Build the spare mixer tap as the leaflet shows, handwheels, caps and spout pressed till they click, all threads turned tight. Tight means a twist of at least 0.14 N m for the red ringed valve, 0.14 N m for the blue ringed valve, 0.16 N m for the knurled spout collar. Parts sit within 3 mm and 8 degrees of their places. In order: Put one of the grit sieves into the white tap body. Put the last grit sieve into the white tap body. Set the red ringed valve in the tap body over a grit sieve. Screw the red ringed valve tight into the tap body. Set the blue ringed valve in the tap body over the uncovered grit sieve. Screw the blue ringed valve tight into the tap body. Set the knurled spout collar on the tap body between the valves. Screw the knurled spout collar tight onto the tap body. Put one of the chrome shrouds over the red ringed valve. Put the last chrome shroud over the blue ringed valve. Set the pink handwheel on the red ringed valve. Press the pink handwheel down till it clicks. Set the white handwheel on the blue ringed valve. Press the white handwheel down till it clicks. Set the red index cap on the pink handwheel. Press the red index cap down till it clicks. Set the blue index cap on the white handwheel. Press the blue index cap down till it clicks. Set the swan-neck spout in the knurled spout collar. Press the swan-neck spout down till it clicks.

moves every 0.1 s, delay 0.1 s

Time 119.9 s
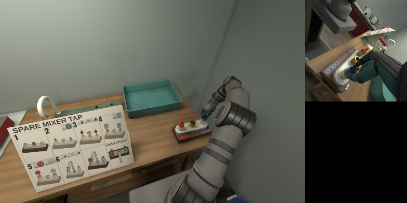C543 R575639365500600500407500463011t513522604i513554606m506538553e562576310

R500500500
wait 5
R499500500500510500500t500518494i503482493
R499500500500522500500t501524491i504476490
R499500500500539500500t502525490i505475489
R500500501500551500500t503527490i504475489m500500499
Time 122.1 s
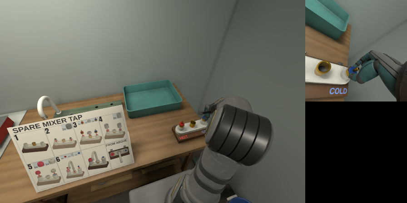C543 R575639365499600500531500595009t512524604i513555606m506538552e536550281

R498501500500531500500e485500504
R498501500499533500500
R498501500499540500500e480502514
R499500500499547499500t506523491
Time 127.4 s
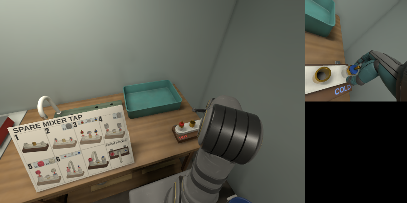C543 R575640365500600500538500593024t513514605i513564606m505536561e536550282

R499501503500456501500
R498501504500445501500
R497501504501435502500
R497501504501431502500m501501502
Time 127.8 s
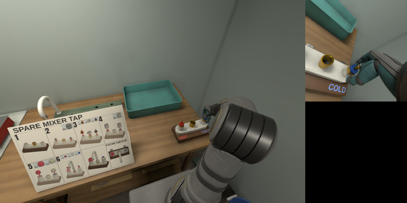C543 R575640365501600499486501599023t513514605i513564606m505536562e545553286

R496502502500429502500
R497502501500430501500m500502503
R497503500499430501500m500502503
R498503499499430501500
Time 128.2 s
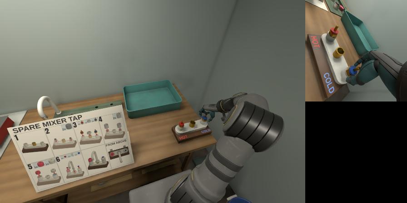C543 R575640366500600500419500558024t513514605i513564606m505536562e558562296

R499503499499430500500
R500502499499430500500m500500499
R500501500499432500500
R500501500499434500500
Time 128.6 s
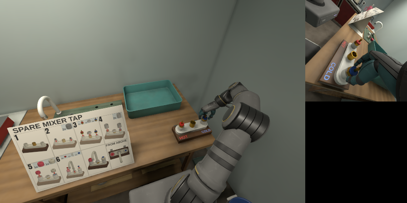C543 R574641365500600500402500480024t513514605i513564606m505538564e564576308

R500501500499443500500m500499499
R500500500500454500500
R500500500500471500500
R500500500500485500500
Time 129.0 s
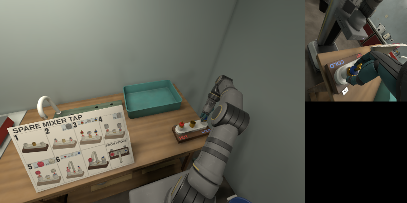C543 R574641365500600500433500426024t513514605i513564606m505537563e561582316

hold
Rm499500499
hold
hold
hold
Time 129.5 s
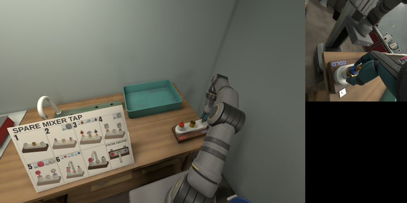C543 R575641365500600500439500420024t513514605i513564606m505537562e561582316

R500499500500501500500t500502500i500497500
Rt500508500i500491500m501500500
R500500500500502500500t500512500i500486500
Rt500512500i500493500
R500500500500502500500t500501499i500495499
R500500500500502500500t501510497i502488496m500500499
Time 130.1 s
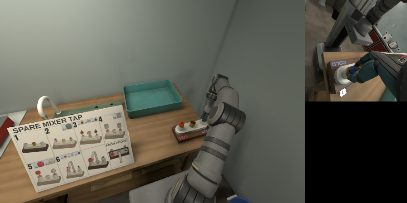C543 R575641365500600500438500422013t513520606i513556606m506537562e561582316

Rt502520493i504479492m500500497
R500500500500503500500t503527490i505474488
R500499500500511500500m500500497
R500499500500523500500i503474489m500500497
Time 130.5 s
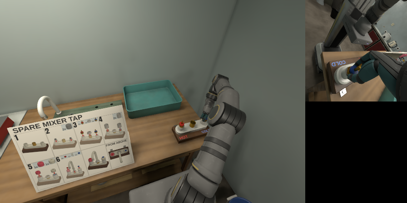C543 R574641365500600499436500423011t513521604i513554605m506537560e561582315

R500499500500538500500t502519494i503481493
R500499500500551500500i503482494m500500497
R500499500500560500500t502521493i503479492
R500499500500565501500t503524492i504477491m500500497
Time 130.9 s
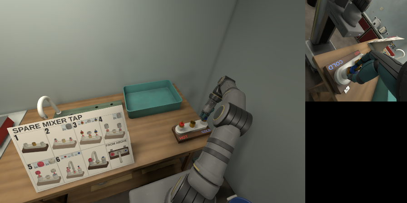C543 R574641365501600499409500458012t512521604i513554605m506537557e564576309

R500499500501568501500t504527490i505475489
R500499499501569501500m500500498
R500499499500569500500m500500498
R500499499500569500500t504526491m500500498
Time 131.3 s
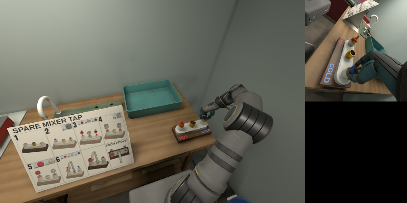C543 R574641365500600499406500534012t512521604i513553605m505538554e560564297

R500499499500568500500
R500499499501568500500
R500500498501568500500
R500500498500567500500t506527490
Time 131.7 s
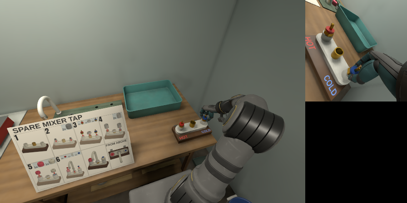C543 R574641366499600499457500590012t511521604i513553605m506538553e548554287

R499500498500558500500
R499500498500547500500
R498500498500539499500
R498500499500535499500t505524491
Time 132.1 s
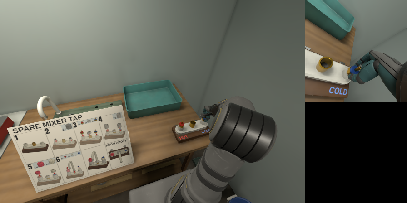C543 R575641365499600499521501598011t512523604i512555606m505538552e539551283

R498499499501532499500e479499502
R497500500501532500500
R497500500500533500500
R498499500500536499500
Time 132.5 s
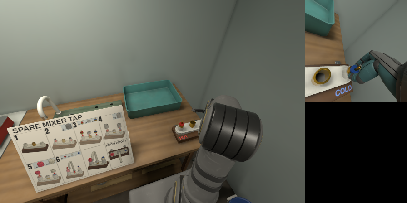C543 R575641365498600500556501583011t512523604i512556606m505538552e532551284

R498499500500541499500
R498499500500551498500
R499499500499560498500
R499499500499566498500
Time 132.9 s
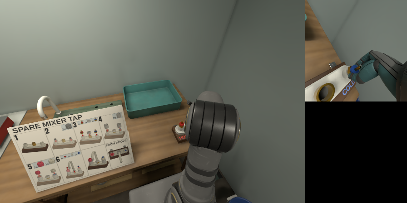C543 R575641365498600501589501545011t513523604i512556606m505538552e525553291

R498499500499568499500
R498499501500568499500
R498499501500567500500
R498500500500567500500
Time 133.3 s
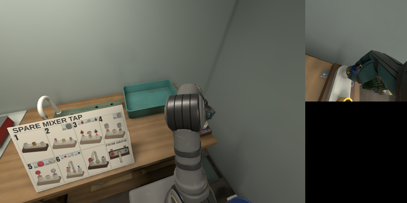C543 R575641365500600501595500469011t513523604i512555606m505538552e519563307

R499500500500567500500
R499500500500567501500
R499500500500566501500
R499500500500565501500t502521493i505475490
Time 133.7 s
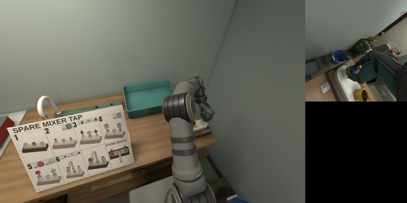C543 R575641365501600501545500411011t514523604i512555606m505538552e525576322

R499499500499559501500t501514496i503482494
R500499500499549501500t501515496i503481494
R500499500499535501500t501518494i504479492
R499499500500520500500t501513497i503485496
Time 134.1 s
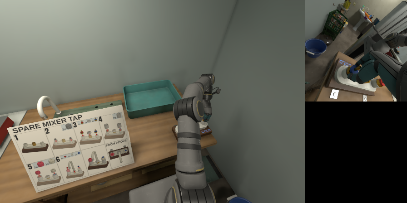C543 R574641365501600500481500402012t513522604i512555606m505538552e535585327

Rt501512497i502487496
hold
R500500500t502512497
Rt502515496i502484495
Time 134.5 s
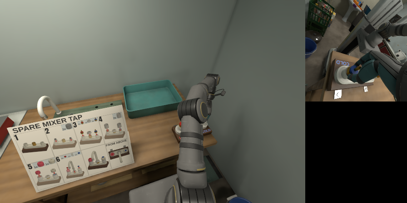C543 R574641365501600500469500405012t513521604i513555606m505538552e536585327

Rt502513497i502486496
R500499500500499500500t501505499i501495499
Rt500499500i500501500
R500500500500498500500t500499500i500501500
Rt500498500i500502500
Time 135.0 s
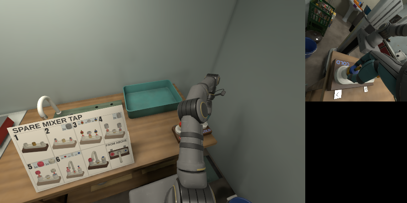C543 R575641365501600500470500405015t513520605i513556606m505538552e536585327

R500500500500498500500t500498500i500502500
R500500501500497500500t500495500i500506500m500500501
R500499501500489500500t500494500i500508500m500499505
R500499500500479500500t500496500m500498506
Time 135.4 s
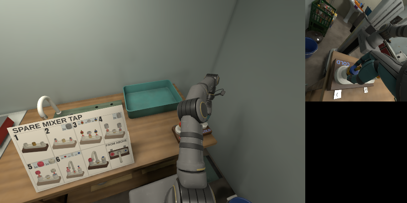C543 R575641365501600500473500404020t513516605i513560606m505538553e536585327

R500499500500463500500t500499500m500499506
R500500500500450500500i499501499m500500505
R500500500500439500500m500501505
R500499500500434500500
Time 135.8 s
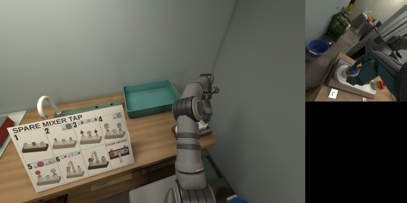C543 R575641365500600500516500401024t513514605i513565605m505536560e527579323

R500499500500432500500m500501504e473458463
R500499500500432499500
R499499500500431499500
R499500500500431499500m499500500
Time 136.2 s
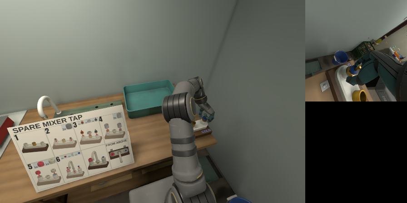C543 R575641365500600501581500441024t513514605i512565605m505537564e519565310

R499500501499431500500m500499499
R500501501500432500500m500500498
R499500501500432500500m500500498
R498501500500433501500
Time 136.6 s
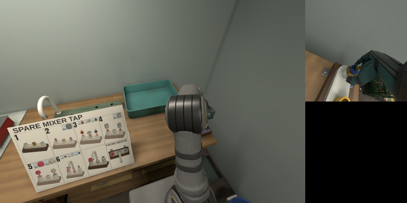C543 R575641365500600500598500517024t513514605i512565605m505537563e524554294

R499500500500442500500
R499499501501452500500m500499499
R500499502501461499500
R500499502501466499500
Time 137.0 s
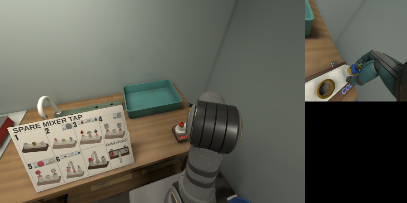C543 R574642365499600500567501574024t513514605i512565605m505537562e532551285

R501499502500468499500e520500492
R500499502500468500500
R500499502500464500500m500500501
R499498502501460500500e525503499
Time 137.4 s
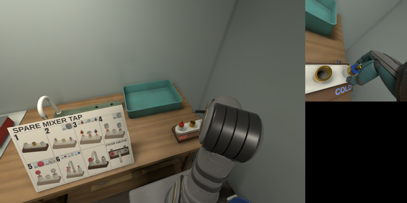C543 R575641365499600499536501593024t513514605i512565605m505536562e538551283

R499498503501454500500
R499498503501446500500m500501501
R498499503500438500500
R498499502500433500500
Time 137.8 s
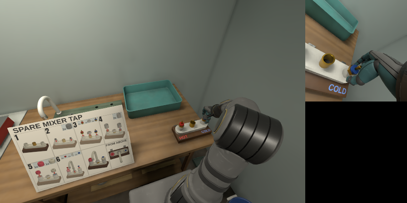C543 R575641365500600500483500599024t513514605i512565605m505536563e548554285

R498500500500431500500m500501500
R498501499500431501500
R499501498500431500500
R500501499500431500500
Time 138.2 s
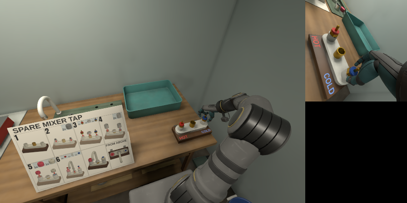C543 R574641366500600500418500557024t513514605i512565605m505537562e562563294

R501501499499432500500
R501501499499432500500
R500500499499433500500
R500500499500434500500
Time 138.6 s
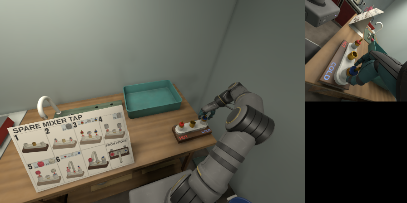C543 R574641365500600500402500480024t513514605i512565605m505537562e566577307

R500499500500439500500m501500500
R500499500500449500500
R500499500499463499500
R500499500500479499500
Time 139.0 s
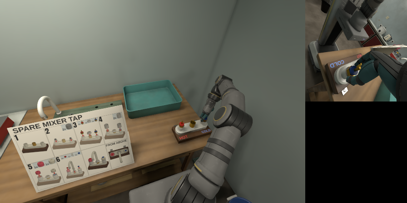C543 R575641365500600500436500423024t513514605i512565605m506537563e563583315

hold
R500500500500497500500m500499500
hold
hold
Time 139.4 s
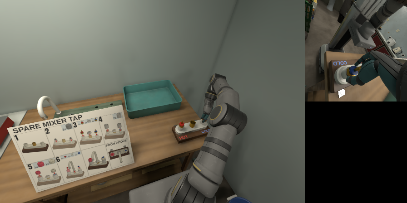C543 R575641365501600500447500415024t513514605i512565605m506537563e562583316

R500500500500501500500t500502500i500499500m499500500
Rt500508500i500493500
R500500500500502500500t500512500i500489500
R500500500500502500500t500512500i501488500
R499500500500502500500t500501499i500497500
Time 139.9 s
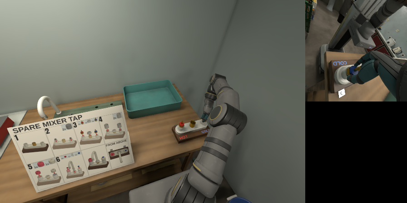C543 R575641365501600500446500416014t512521605i512558605m505536563e562583316

R499500500500502500500t501508497i501495498m500500498
Rt502517494i502487495m500500497
R500499500500503500500t502520493i502485494
R500499500500512500500t502516495i502488496m500500497
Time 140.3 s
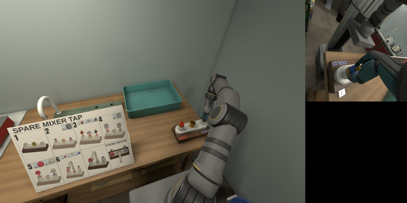C543 R574641365501600500444500417011t513522604i513555604m505537560e562583316

R500499500500523500500
R500499500500539500500m500500497
R500499499500552500500t502517495i502487496
R500499499500562501500m500500497
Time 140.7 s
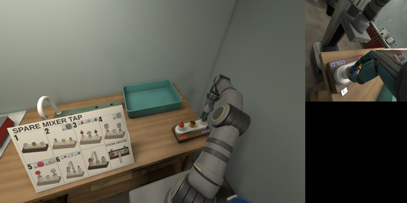C543 R574641365501600500422500437012t512522604i514555604m505537558e565580312

R500499499500566501500t503520494i502484495
R500498499500568501500t504522493i502482494m500500498
R499499499500569500500t504523492i502481493m500500498
R499499499500570500500m500500498
